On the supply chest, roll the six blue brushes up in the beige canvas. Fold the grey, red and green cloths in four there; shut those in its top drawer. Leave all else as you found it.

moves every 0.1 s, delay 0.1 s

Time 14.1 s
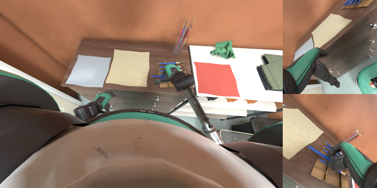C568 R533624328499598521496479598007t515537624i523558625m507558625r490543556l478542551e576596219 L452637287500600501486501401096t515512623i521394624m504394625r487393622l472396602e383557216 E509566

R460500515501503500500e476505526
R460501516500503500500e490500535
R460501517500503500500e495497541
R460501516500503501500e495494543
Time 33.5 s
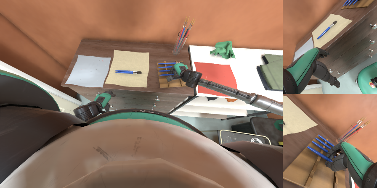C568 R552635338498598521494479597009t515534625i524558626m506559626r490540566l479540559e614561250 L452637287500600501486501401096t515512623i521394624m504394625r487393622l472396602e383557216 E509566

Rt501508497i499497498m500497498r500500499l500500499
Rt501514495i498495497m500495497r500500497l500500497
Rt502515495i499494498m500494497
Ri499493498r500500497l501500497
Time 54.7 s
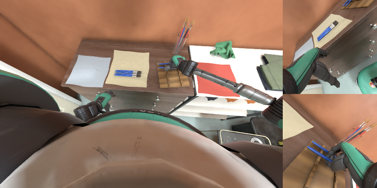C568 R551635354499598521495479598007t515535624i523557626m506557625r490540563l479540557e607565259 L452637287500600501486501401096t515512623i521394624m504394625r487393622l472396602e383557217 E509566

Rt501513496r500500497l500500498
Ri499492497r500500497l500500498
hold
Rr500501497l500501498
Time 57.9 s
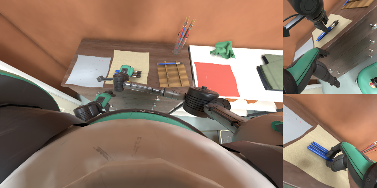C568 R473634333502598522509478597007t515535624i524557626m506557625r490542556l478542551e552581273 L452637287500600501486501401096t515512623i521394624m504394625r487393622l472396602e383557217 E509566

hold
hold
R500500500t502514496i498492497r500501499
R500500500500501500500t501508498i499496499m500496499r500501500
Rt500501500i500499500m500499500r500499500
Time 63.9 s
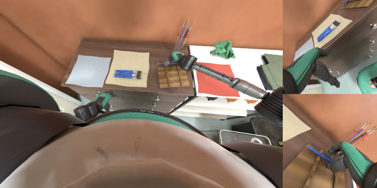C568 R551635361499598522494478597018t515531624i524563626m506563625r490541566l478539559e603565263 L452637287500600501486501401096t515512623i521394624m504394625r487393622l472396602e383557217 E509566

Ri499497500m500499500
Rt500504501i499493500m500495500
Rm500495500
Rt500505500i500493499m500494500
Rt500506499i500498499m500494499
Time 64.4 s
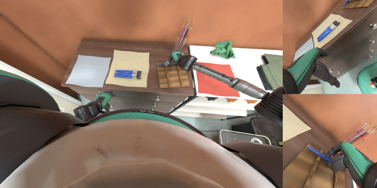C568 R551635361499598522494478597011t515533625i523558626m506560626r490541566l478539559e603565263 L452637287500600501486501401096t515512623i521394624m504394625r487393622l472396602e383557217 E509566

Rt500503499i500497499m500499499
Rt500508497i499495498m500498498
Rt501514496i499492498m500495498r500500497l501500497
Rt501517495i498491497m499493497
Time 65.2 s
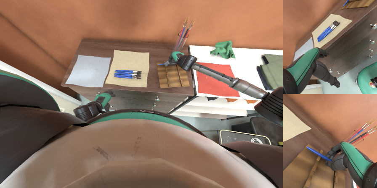C568 R551635361499598522494478597007t515535625i524557626m506557625r490540562l479539556e603565263 L452637287500600501486501401096t515512623i521394624m504394625r487393622l472396602e383557217 E509566

Rr500500497l500500498
hold
Rr500501498l500501498
R500492500
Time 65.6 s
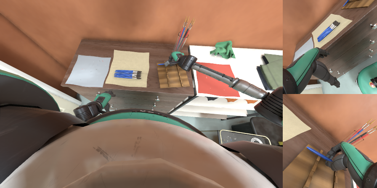C568 R551635361499598522494478597007t515535625i524557626m506557625r491540558l479539553e603565263 L452637287500600501486501401096t515512623i521394624m504394625r487393622l472396602e383557216 E509566

R500483500
R493478501r499501499l500501499
R482479501
R468483502
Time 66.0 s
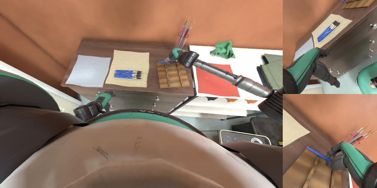C568 R548628362499598522494478597007t515535625i524557626m506557625r490542557l478541552e604563264 L452637287500600501486501401096t515512623i521394624m504394625r487393622l472396602e383557217 E509566

R458488503500501500500r500501499l500501499e480504518
R455493498500502500500e478507517
R458498491500503500500e479510511
R461501482500503500500
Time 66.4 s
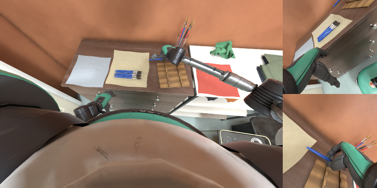C568 R531623361499598522496478598007t515535625i524557626m506557625r490543556l478542551e597565270 L452637287500600501486501401096t515512623i521394624m504394625r487393622l472396602e383557216 E509566

R463500475500503500500
R463501469500503500500
R463501465500503500500
R462501464500503500500e481513501
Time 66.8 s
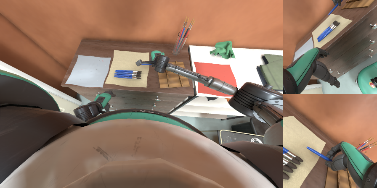C568 R515624350500598522501478598007t515535625i524557626m506557625r490543556l478542551e589571271 L452637287500600501486501401096t515512623i521394624m504394625r487393622l472396602e383557217 E509566

R462501464500503500500e478512502
R463501467499504500500e474514501
R463501471499504500500e471514501
R463502477500503500500e468511502
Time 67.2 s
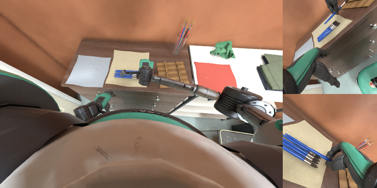C568 R499624335501598522506478597007t515535625i524557626m506557625r490543556l478542551e580577271 L452637287500600501486501401096t515512623i521394624m504394625r487393622l472396602e383557217 E509566

R464502485500503500500e466508503
R463505494e462506504
R461509501500501499500e459504505
R465512505e463502504
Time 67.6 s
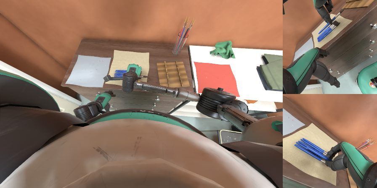C568 R483626329502598521510478597007t515535625i524557626m506557625r490543556l478542551e565581272 L452637287500600501486501401096t515512623i521394624m504394625r487393622l472396602e383557217 E509566

R473516504500500500500e471501501
R484517502
R494516501500500501500
R500511500
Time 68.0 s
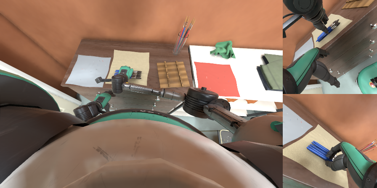C568 R473632330503598521510478597007t515535625i524557626m506557625r490543556l478542551e552582272 L452637287500600501486501401096t515512623i521394624m504394625r487393622l472396602e383557216 E509566

hold
hold
hold
R500500500t502510497i499494498m500496498
Rt500502500i500499500m500499500
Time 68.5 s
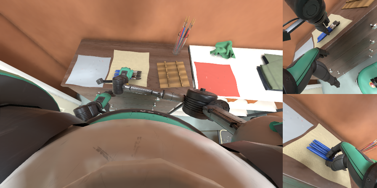C568 R473634330502598521510478597007t515535625i524557626m506557625r490543556l478542551e551582272 L452637287500600501486501401096t515512623i521394624m504394625r487393622l472396602e383557216 E509566

Rt500499500i500501500m500501500
Rt500499500i500501500m500501500
Rt500499500i500502500m500502500
Rt500498500i500503500m500503500
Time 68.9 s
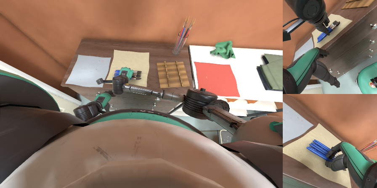C568 R472635330502598521510478597011t515533625i524558626m507559626r490543556l478542551e551582272 L452637287500600501486501401096t515512623i521394624m504394625r487393622l472396602e383557217 E509566

Rt500496499i500506499m500505499r500499502l500499501
Rt500497499m500503499r500497503l501497503
Ri500503500m500502500r500498506l500499504
Rr500499504l500499503
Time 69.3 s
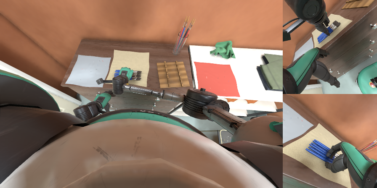C568 R472634330502598521510478597019t515530624i524564625m507563625r490540558l478540553e551582272 L452637287500600501486501401096t515512623i521394624m504394625r487393622l472396602e383557217 E509566

Rt500501500i500499500r500500503l501499505
Rr500500502
Rr500500502l501500504
Rr500500502l500500502
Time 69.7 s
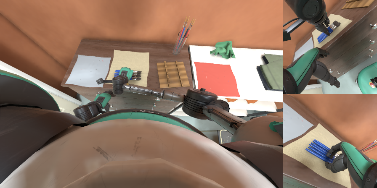C568 R472634330502598521510478597018t515530624i524563625m507564625r490540563l479539558e551582272 L452637287500600501486501401096t515512623i521394624m504394625r487393622l472396602e383557217 E509566

Rr500500502
Rr500500502
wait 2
Lr500504501
Li501500500m501500500r500524499l501512505
Li502500500m502500500r501557481l505543504
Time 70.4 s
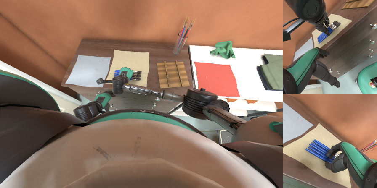C568 R472634330502598521510478597018t515531624i524563625m507564625r490540566l479539560e551582272 L452637287500600501486501401096t515512623i521394624m504394625r487402623l472399604e383557217 E509566

Li502500500r502559455l507562480
Lr502536452l505548456
Lr501510469l502520458
Ll500502477
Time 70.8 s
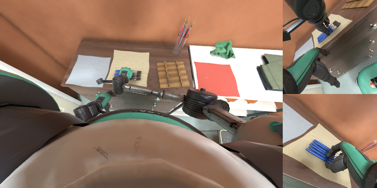C568 R472634330502598521510478597018t515531624i524563625m507564625r490540566l479539560e551582272 L452637287500600501486501401096t515512623i523394624m506394625r489460576l479462574e383557217 E509566

Ll501500495
R500498500t500496500i500504500m500504500 L499498500t500496501i500507501m500504500r501499495l501499497
R500493500t500495500i500505500m500505500 L498493500t500491501i500512501m500509500
R500489500 L497490501t500489501i501514501m500512500
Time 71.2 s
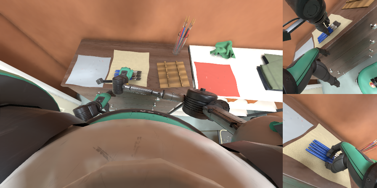C568 R472634330502598521510478597022t515529624i524565625m507566625r490540566l479539560e551582272 L452636287500600501486501401096t515510624i523399625m506396625r490460568l479461561e383557217 E509566

R500487500 L498492501t500487500i501512500m500512500
R500488500 L499497500t500488500i500511500m500512500
Lt500488500i500511500m500512500
Lt500487500i500511500m500512500
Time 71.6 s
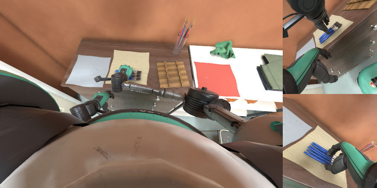C568 R472629330502598521510478597027t515526624i524568625m507569625r490540566l479539560e552582272 L451634287500600501486501401065t515494624i524416626m506412625r491459566l479461560e381554217 E509566

R500500500 Lt500488500i500512500m500512500
Lt500490500i500511500m500512500
Lt500491500i500506500m500507500
Lt500498500i500503500m500505500
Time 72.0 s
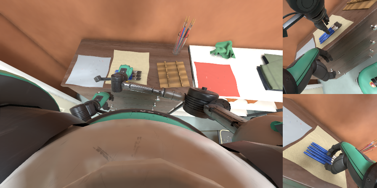C568 R472629330502598521510478597028t515526624i524568625m507569625r490540566l479539560e552582272 L451634287500600501486501401036t515480624i524430626m506428625r491459566l479461560e381554217 E509566

Lt500497500m500503500
R502499500 L500499501t500497499i500503499m500502499
R508498499498500500500 L498498506t500498500i500500499m500501500
R515497498497500500500 L497497511t500496499i500502499m500502499l500500499
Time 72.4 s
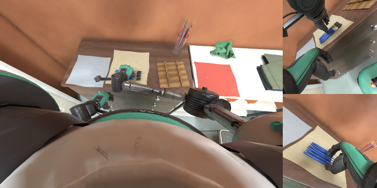C568 R474628330502598520510479597028t515526624i524568625m507569625r490540566l479539560e553582273 L451633288500600501486501401028t515475624i524433625m506431625r491459566l479461560e381554218 E509566

R521496496496500501500e522499500 L496497516500499500500t501491498i499504499m500505499r500500497l500500497
R525496495495500501500e525498500 L495497520t500499500i500499501m501500500r499500500l500501500
R525497496494500500500 L494496522499499500500t500496500i500501500m500502500r500500499l500500499
R524498496494500500500 L494496523t499505501i500497501m500497501r500500502l500500501
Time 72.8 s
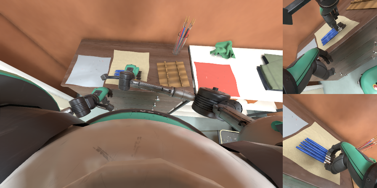C568 R482627328501599515510485598028t515526624i524568625m507569625r490540566l479539560e561581272 L449632295500600501487501401022t516471623i523434625m506434624r490460565l479461559e380555222 E509566

R522499496495500500500 L493497524500499500500
R521500495496500500500 L492497525e498501518
R520501495496500501500 L492497525e498500519
R519502495496500501500 L492498526500499500500e498501518
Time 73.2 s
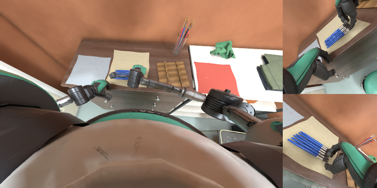C568 R492627326501600508510492599028t515526624i524568625m507569625r490540566l479539560e570581270 L446631306500600500488500401028t515475624i523432625m506432625r490460566l479461559e379556229 E509566

R517503495496500500500 L493498526
R515503496496500500500 L495498526500499500500
R512503497497500500500 L496499526
R509505497497500500500 L498500525
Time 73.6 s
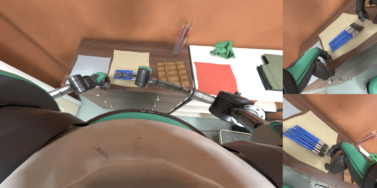C568 R499628324500600502510498599028t515526624i524568625m507569625r490540566l479539560e577581268 L443630317500600500490500401028t515475624i523432626m506432625r490460566l479461559e379557237 E509566

R507507497 L500503523
R505509498 L501506520
R502508498 L501507515
R501507499 L501505511
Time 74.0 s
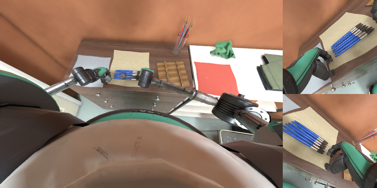C568 R502632323500600500510500600028t515526624i524568625m507569625r490540566l479539560e579581266 L443632327500600500490500401028t515475624i523432626m506432625r490460566l479461559e381563242 E509566

hold
L500500502
hold
hold
R501501500 L500502502
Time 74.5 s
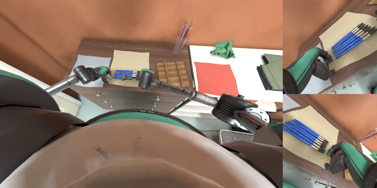C568 R502633323500600500510500600028t515526624i524568625m507569625r490540566l479539560e579582266 L443633329500600500490500401028t515475624i523432626m506432625r490460566l479461559e383565244 E509566

R501503499 L499504504
R501505499 L498505504500499500500
R501505500 L498505503
R500506500e500499501 L499505502
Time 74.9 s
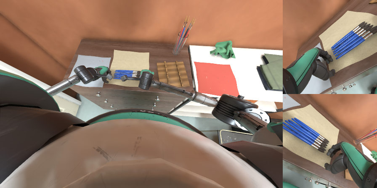C568 R502635323500600500510500600028t515526624i524568625m507569625r490540566l479539560e579582265 L442635330500600500490500400028t515475624i523432626m506432625r490460566l479461559e384566244 E509566

R500506499e500499501 L499505501
L499503501
hold
R500500500
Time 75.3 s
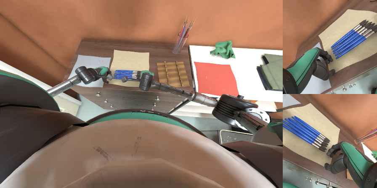C568 R502636323500600500510500600028t515526624i524568625m507569625r490540566l479539560e580582265 L442636331500600500490500400028t515475624i523432625m506432625r490460566l479461559e384567244 E509566

hold
Li501499500
hold
hold
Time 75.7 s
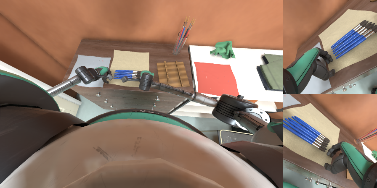C568 R502637323500600500510500600028t515526624i524568625m507569625r490540566l479539560e580582265 L442636331500600500490500400028t515475624i524432625m506432625r490460566l479461559e384567244 E509566

R500501500 L500501500
R500502500 L500502500
R500503500 L500503499
R500503500 L500503499500500500500i500499500
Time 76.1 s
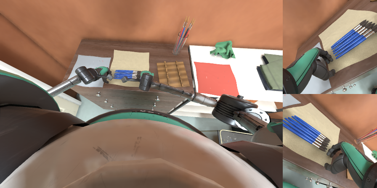C568 R502637323500600500510500600027t515526624i524568625m507569625r490540566l479539560e579582265 L442637331500600500490500400028t515475624i524432625m506432625r490460566l479461559e385567244 E509566

R500504500
hold
R500503500 L500503500t500499500
Lt501495500i499502500m500502500r500500499l500500499
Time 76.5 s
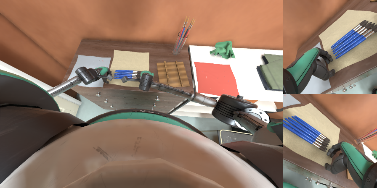C568 R502637323500600500510500600027t514526624i524568625m507568625r490540566l479539560e579582265 L442637331500600501490501400028t515475624i524432625m506432625r490460566l479461559e385568244 E509566

Rt501499501m499500500 Lt501491498i499504499m500504499r500500497l501500497
hold
Rt502499501 Lt500496499i500503500r500500497l501499497
Lt500501501i500500501r500500497
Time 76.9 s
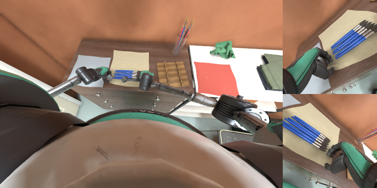C568 R502637323500600500510500600028t514526625i524568625m506568625r490540566l479539560e579582265 L442637331500600501490501400017t516467622i523435624m506435624r490460563l479461557e385568244 E509566

Rm501500500 Lt500504502m500499501l500499498
Lt500503501m500500501r500499498
Rt502503500i500497500m500498500 L499503499t500499500i500501500m500501500r499499500l500500501
Rt501506500i500495500m500495500 Lt500494498i500503499m500504499r499499499l500500501
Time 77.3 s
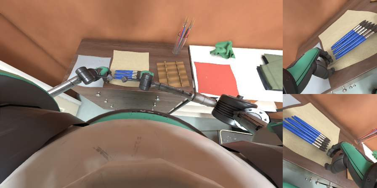C568 R502637323500600500510500600027t514526625i524568625m507568625r490540566l479539560e579582265 L442637332500600501490501400019t515469624i523435625m506435625r490459561l479460554e385568244 E509566

R500503500i500495500 Lt500493498i500504499m500504499r500499498l500499498
R501502500t501506500i500495500m500495500
Rt501507499i500495500m500495500 Lr500499497
Rt500506500i500494500m500495500 L499503500t500498500i500502500m500501500l500500498
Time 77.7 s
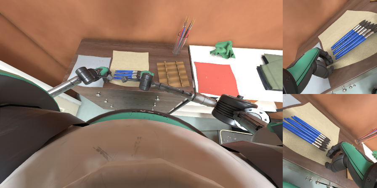C568 R502637323500600500510500600015t515531625i524561626m506562625r490540566l479539560e579582265 L442637331500600501490501400009t516463622i523439624m506439624r490458558l479459553e385568244 E509566

R500503500t500506500i500494500m500495500 Lm500501500r500499498
Rt500505500i500494500m500495500 L499503499m500501500
Rt501507500i500494500m500495500 Lt500498500i500502500m500502500r500499499l500499499
Rt501507499i500494499m500495500 L499504499
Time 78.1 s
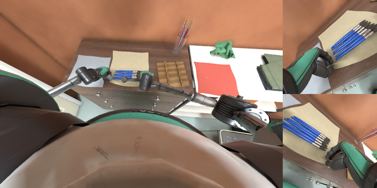C568 R502637323500600500510500600004t514536625i524555626m506556625r490540566l479539560e579582265 L442637332500600501490501400006t516461622i523440624m506441624r490457557l478459551e385568244 E509566

R501503501t501507500i499493499m500495500 Li500502500
Rt500507499m500495500 Lt500498500i500502500m500501500
Rt500507499m500495500 Lm500501500
Rt501505498i499499500m500498499 L499503499m500502500
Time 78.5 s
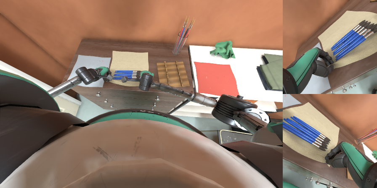C568 R502637323500600500510500600000t515540626i524549625m507551626r490540566l479539560e579582265 L442637332500600501490501400002t516459622i523443624m506443623r490457556l478458551e385568244 E509566

R501503500t501510497i499497499m499496498r500500499l500500499 Lt500499499i500501500
Rt501515495i498494498m499494497r500500497l501500497 Li500501500
R501502500 L499504499t500499500m500501500
Rr500500497l501501497
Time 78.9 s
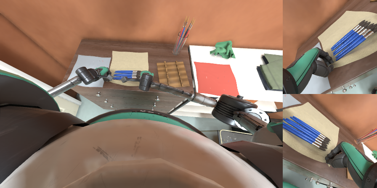C568 R502637323500600500510500600000t515541625i523548625m506550626r490540564l479539558e579582265 L442637332500600501490501400000t516458621i523444623m506444623r490457556l478458551e385568244 E509566

R501503500r500500497l501500497 L499503499
Rl500500498 Lt500499500i500501501
Rr500500497l500500498 Lm500501500
Rl500500498 Lt500498500
Rr500501497l500501498 Li500502500
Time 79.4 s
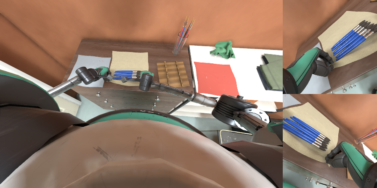C568 R502637323500600500510500600000t515542625i523548625m506550626r490540560l479539554e579582265 L442637332500600501490501400000t516458622i523445624m506445623r490457556l478458551e385568244 E509566

Rl500501498 Lt500497499m500502500
hold
Rr499501499l500501499 Lt500496499
Li500502499
Rr500501499l500501499 L499503498m500502499
Rr500502499 Li499503499
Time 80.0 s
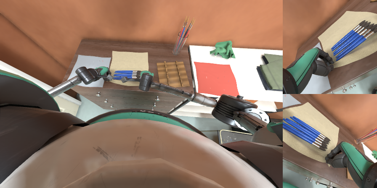C568 R502637323500600500510500600000t515542625i523548625m506550626r490541557l478541551e579582265 L442637332500600501490501400000t516458623i523445624m506446624r490457556l478458551e385568244 E509566

hold
hold
R501501501 L499501500
R501499502 L499499501
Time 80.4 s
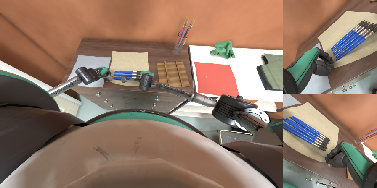C568 R502637323500600500510500600000t515542625i523548625m506550626r490543556l478542551e579582265 L442637331500600501490501400000t516457623i523445624m506446624r490457556l478458551e385568244 E509566

R501497502 L500497502
R501495502 L501495502
R501495502 L501494502
R500495502 L500495502
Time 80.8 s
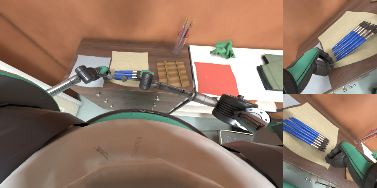C568 R502635323500600500510500600000t514543625i523548625m506549625r490543556l478542551e580582265 L442635332500600500491500400000t516458623i523445624m506446624r490457556l478458551e385567244 E509566

L500497501
hold
Rt500501499i500502500m500501499r500499503l501499502
Rr500498505l501498505
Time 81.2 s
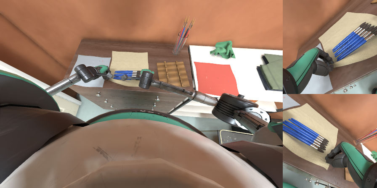C568 R502635324500600500510500600000t515543625i524549625m506549626r490543556l478542551e579581266 L442634332500600500491500400000t516458623i523445624m506446624r490457556l478458551e384567245 E509566

Rt501503498i500500499m500499499r500498506l501498506
Rt501506498i499497499m500497499r500499503l500500503
Ri499498499m500498499
R501499500499500500500t500499500i500502500m500503500
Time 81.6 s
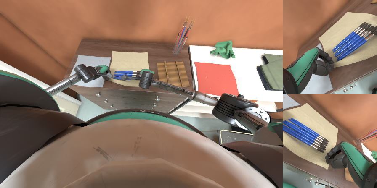C568 R502635324500600500510500600000t515543624i524551625m506550625r490541562l479540556e579581266 L442634332500600500491500400000t516458623i523445624m506446624r490457556l478458551e384567245 E509566

R501499500498500500500t500489501i501510501m500512501r500500502l500500502
R501500501497501500500t500482500i501516501m500518501r500501503l501499503
R500500501497500500500t500484500i500516500m500515500r500500502
R500500501497500500500i499509499r500500502l500500501
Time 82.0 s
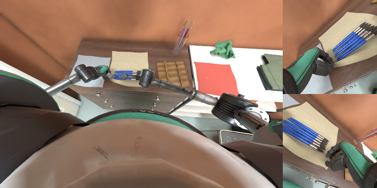C568 R503635324500600496510504599023t515528625i524565626m506567626r490541564l479539559e579581266 L442634332500600500491500400000t516458623i523445624m506446624r490457556l478458551e384567245 E509566

R500500500498500501500l500500501
R500500500498500501500
R500501500498500500500
R500503500r500499501
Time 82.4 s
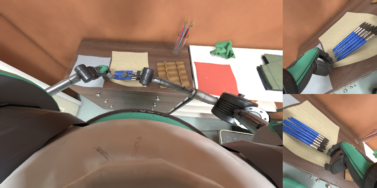C568 R503635324499600493510507599029t515525624i524569625m506569625r490541566l479539560e579581267 L442634332500600500491500400000t516458623i523445624m506446624r490457556l478458551e384567245 E509566

R500505500499500500500
R500505500
hold
hold
